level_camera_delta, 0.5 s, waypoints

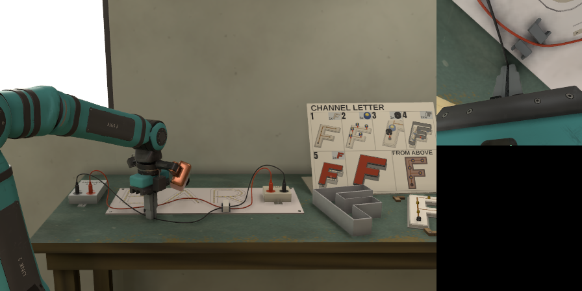R -187 525 1331, 0 100 0, 57 0 82, 3. Camera 533, 0 24 97, 100 0 0

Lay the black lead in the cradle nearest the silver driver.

R502488503507491512497
